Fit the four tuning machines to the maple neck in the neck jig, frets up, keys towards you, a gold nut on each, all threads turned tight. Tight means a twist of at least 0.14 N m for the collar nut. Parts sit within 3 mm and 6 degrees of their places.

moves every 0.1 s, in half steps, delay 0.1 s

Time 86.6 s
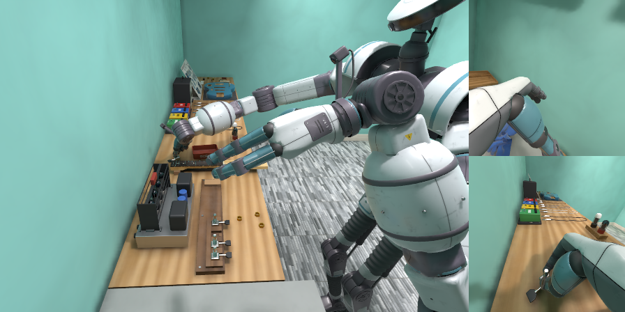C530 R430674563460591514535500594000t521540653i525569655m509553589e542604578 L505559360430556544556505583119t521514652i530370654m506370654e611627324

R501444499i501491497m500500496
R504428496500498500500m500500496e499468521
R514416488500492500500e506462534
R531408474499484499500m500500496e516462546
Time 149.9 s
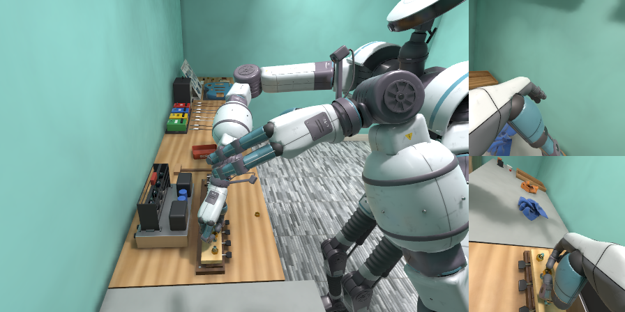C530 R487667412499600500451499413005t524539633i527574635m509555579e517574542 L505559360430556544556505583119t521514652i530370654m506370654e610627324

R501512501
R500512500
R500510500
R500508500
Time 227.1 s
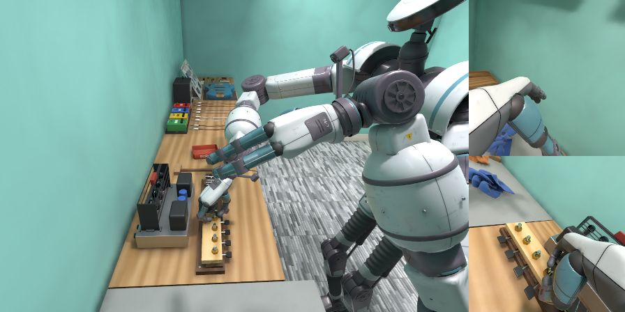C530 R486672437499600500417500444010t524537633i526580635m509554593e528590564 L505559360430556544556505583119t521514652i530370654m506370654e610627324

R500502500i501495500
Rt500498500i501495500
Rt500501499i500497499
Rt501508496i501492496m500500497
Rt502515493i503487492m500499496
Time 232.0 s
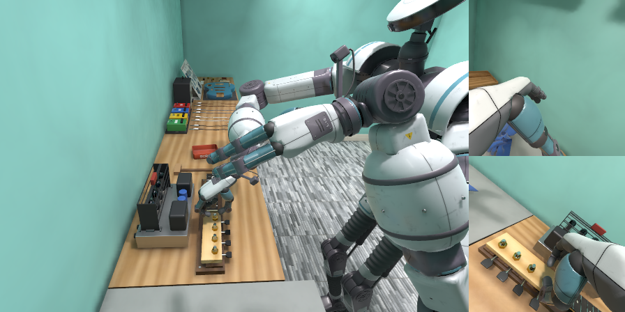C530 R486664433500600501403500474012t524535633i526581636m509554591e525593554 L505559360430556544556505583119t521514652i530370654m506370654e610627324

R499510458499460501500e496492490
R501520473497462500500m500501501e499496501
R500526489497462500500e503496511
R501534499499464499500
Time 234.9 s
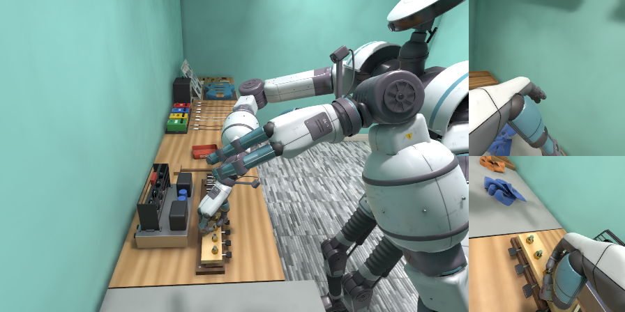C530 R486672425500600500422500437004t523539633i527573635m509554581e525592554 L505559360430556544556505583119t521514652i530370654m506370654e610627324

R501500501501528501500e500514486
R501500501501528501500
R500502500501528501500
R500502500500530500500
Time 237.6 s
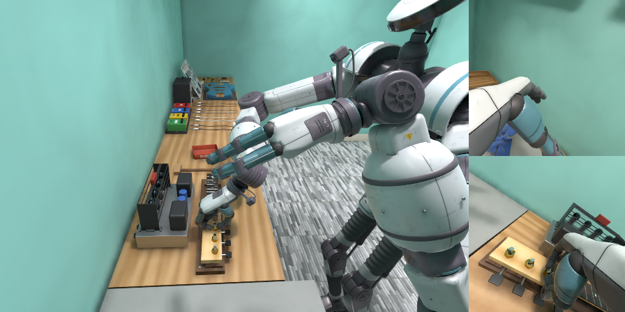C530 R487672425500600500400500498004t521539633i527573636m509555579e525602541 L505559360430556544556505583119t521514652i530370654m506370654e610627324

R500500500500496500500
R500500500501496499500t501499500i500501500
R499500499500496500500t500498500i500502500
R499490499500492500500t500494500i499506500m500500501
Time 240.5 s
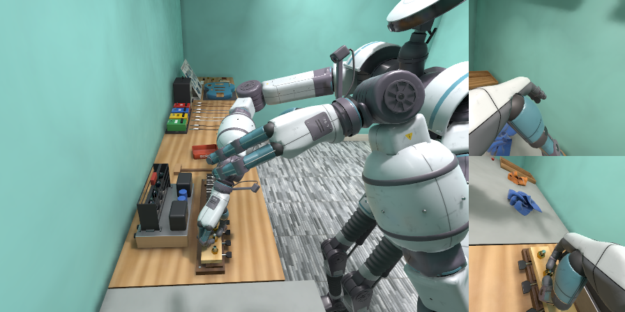C530 R487672412499600500439499421007t524536633i527573636m509555593e522591544 L505559360430556544556505583119t521514652i530370654m506370654e610627324

Rt502513495i502491494m500499496
Rt502518492i503486491
Rt502516493m500500496
Rt502518492i503484491m500500496
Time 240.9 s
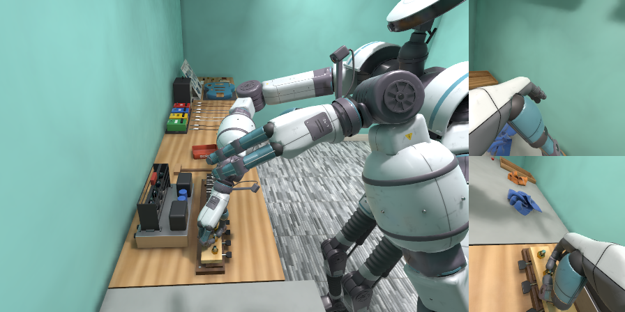C530 R487672412499600500439500421004t524538633i527572635m509554589e522591544 L505559360430556544556505583119t521514652i530370654m506370654e610627324

Rm500500496
Rm500500496
Rm500500496
R500500500500502500500
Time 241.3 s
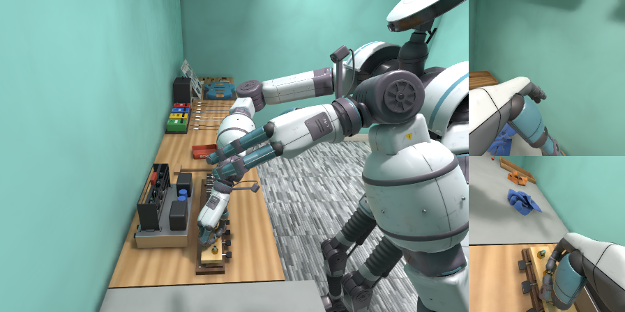C530 R487672412499600500439500421004t524538633i527572635m509554584e522591544 L505559360430556544556505583119t521514652i530370654m506370654e610627324

R500502500500512500500m500500496
R500502500500522500500
R500502500500526500500
R500502503500528500500t503517492m500502499
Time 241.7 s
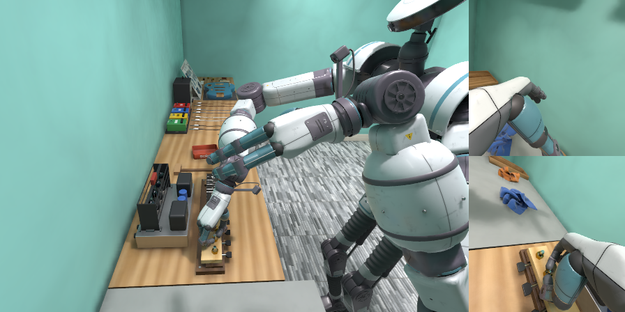C530 R487672412500600500431499428004t523539633i527572635m509554580e522593544 L505559360430556544556505583119t521514652i530370654m506370654e610627324

R500502503501528501500e503514489
R501502501501528501500
R501502501501528501500
R501502501500528500500
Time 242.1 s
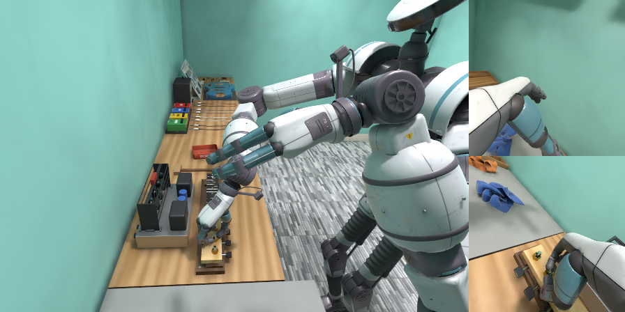C530 R487672412499600499417499444005t523539633i527572635m509556579e523597542 L505559360430556544556505583119t521514652i530370654m506370654e610627324

R501502501500528500500
R501502501503528500500e498510479
R501502501503528500500
R501502501501528501500
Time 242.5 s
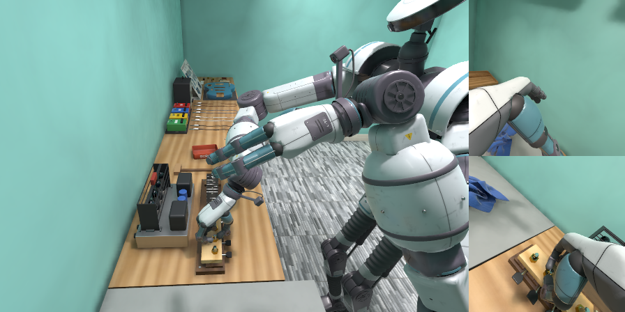C530 R487672412499600500408499462005t522539633i527572635m509556579e523600538 L505559360430556544556505583119t521514652i530370654m506370654e610627324

R501502501500528500500
R501502501501526499500
R501502501503518500500
hold
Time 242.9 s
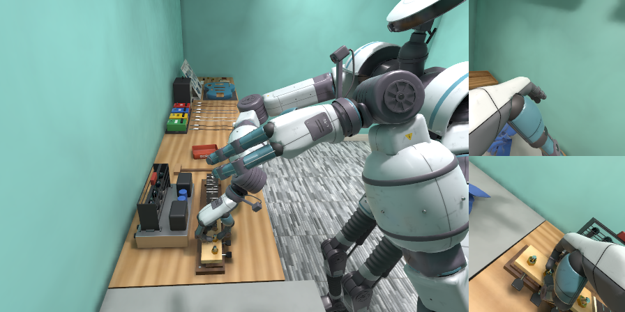C530 R487672412500600500402499480005t521539633i527572635m509556579e524604534 L505559360430556544556505583119t521514652i530370654m506370654e610627324

hold
R500502503500500500500
Rt506517493i503484491
hold
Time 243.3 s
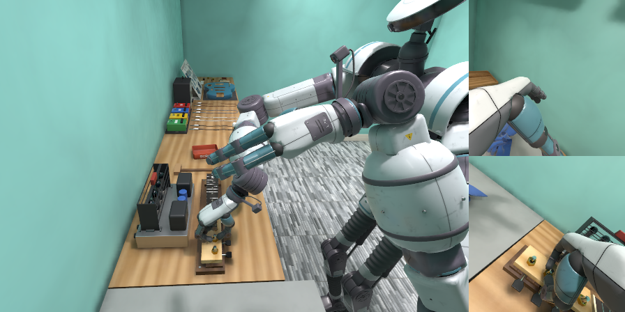C530 R487672412499600500402499481005t522539633i528572636m509556579e524604533 L505559360430556544556505583119t521514652i530370654m506370654e610627324

R501502501500506500500e498496493
R501504499500514500500
R501504499501516499500
R501504499501516499500t504517492i499483490
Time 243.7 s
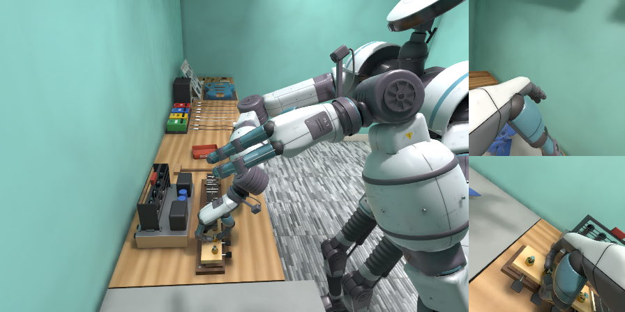C530 R487672413499600500401499488004t523539633i531572636m509556579e524604532 L505559360430556544556505583119t521514652i530370654m506370654e610627324

hold
hold
Rt507517492i502484490
hold
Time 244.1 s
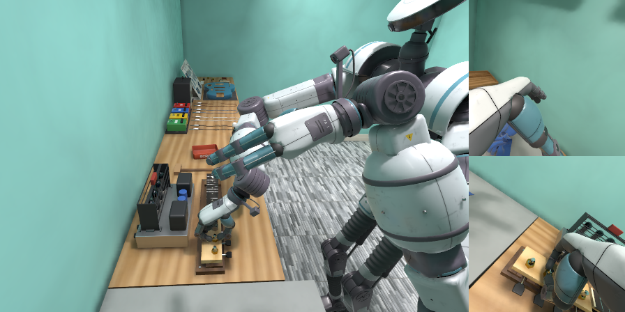C530 R487672412499600500400499493005t521539633i527572636m509556579e524605530 L505559360430556544556505583119t521514652i530370654m506370654e610627324

Rt505513494i502487493
R500502500500500500500t502504498i501495498
R500502500500498500500t499500500i501500500
R500502500500496500500t500499500i501501500
R499502499501496499500i500501500
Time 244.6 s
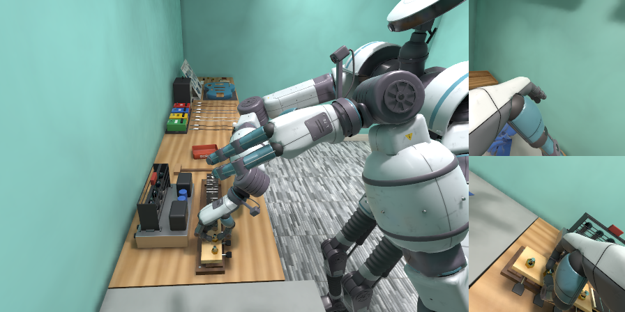C530 R487672412499600500400499492005t522539633i527573636m509556579e524605530 L505559360430556544556505583119t521514652i530370654m506370654e610627324

R499500499501496499500t500498500i500502500
R499498499500494500500t500496500i499503500
R500490500500492500500t501494500i499508499m500499504
R500478500499490499500t502496500i499506499m500500507
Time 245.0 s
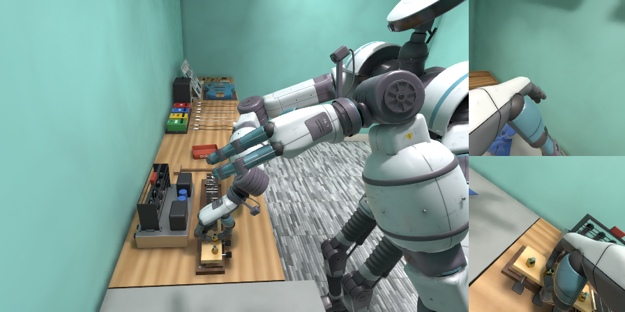C530 R487672412499600501401499489009t521536633i527575636m509556579e524604531 L505559360430556544556505583119t521514652i530370654m506370654e610627324

R499468499499482499500t502500500m500500507e492472520
R500464497500474500500t501503500m500500507
R501472484500470500500t501503500m500499506
R501486467499468499500m499499505
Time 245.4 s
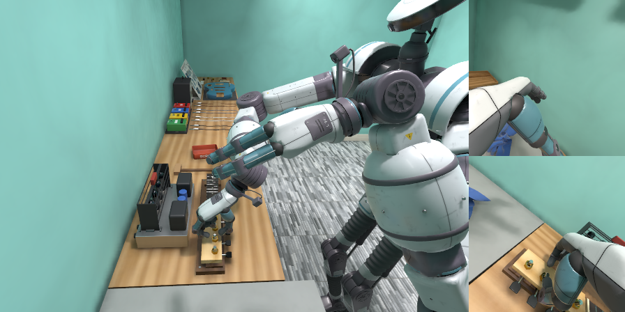C530 R487665412499600501403499476014t523534633i526581635m509556587e522599534 L505559360430556544556505583119t521514652i530370654m506370654e610627324

R503498453499468499500
R503500448499470501500m500500502e491488475
R504510459499470501500
R500518477499470499500
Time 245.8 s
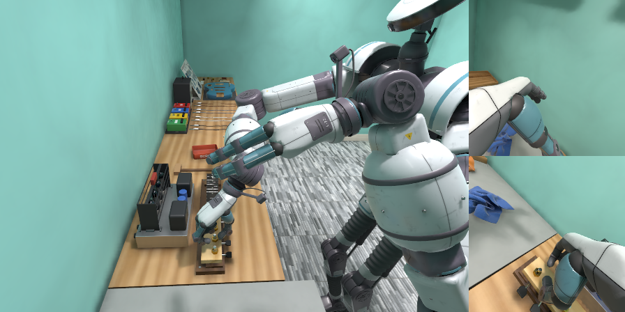C530 R488664403499600500411499454012t524536633i526581635m508555592e521597531 L505559360430556544556505583119t521514652i530370654m506370654e610627324

R501528490499470499500
R499532499497470500500
R501532501499478499500
R499522501499488499500
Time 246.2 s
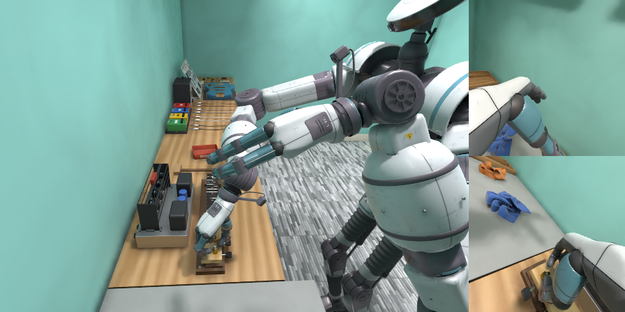C530 R488669400499600500424499435011t524536633i526581635m509555593e521597531 L505559360430556544556505583119t521514652i530370654m506370654e610627324

R500512500500494500500
hold
hold
hold
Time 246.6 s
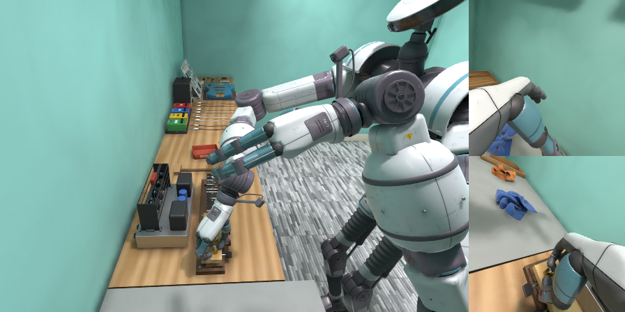C530 R488672400499600500428500430012t524536633i526581635m509555593e521598532 L505559360430556544556505583119t521514652i530370654m506370654e610627324

Rt500503500i500497500
Rt500504500i500495500
hold
Rt500498500i500495500
Ri500495500
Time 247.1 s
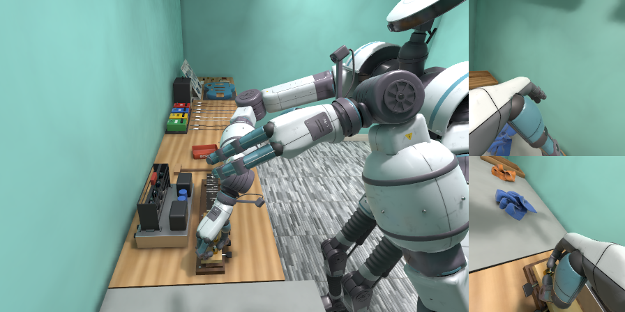C530 R488672400499600500428500430007t524538633i526577635m509555593e521598532 L505559360430556544556505583119t521514652i530370654m506370654e610627324

Ri500495500
Rt500502499i500498499
Rt501510497i501493496m500500497
Rt502516494i503488493m500499496
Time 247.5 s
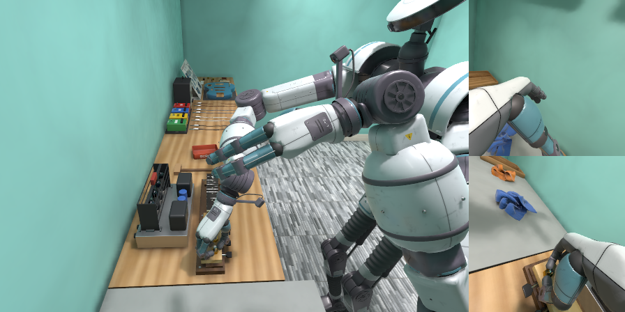C530 R488672400499600500428500430007t524536633i527573635m509555593e521598532 L505559360430556544556505583119t521514652i530370654m506370654e610627324

Rt502516493i503486492
Rt502517493i503484492m500500496
Rm500500496
Rm500500496
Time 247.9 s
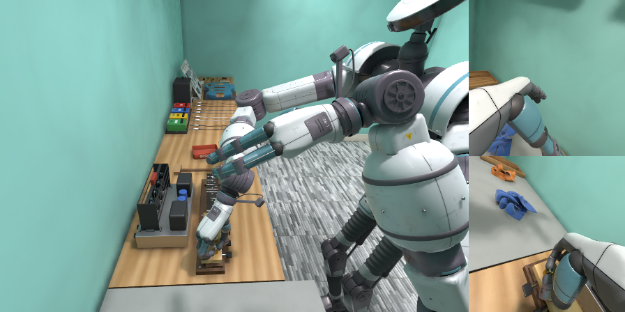C530 R488672400499600500428500430004t524539633i528572635m509554588e521598532 L505559360430556544556505583119t521514652i530370654m506370654e610627324

Rt502517492i502484491m500500496
hold
Rm500500496
hold
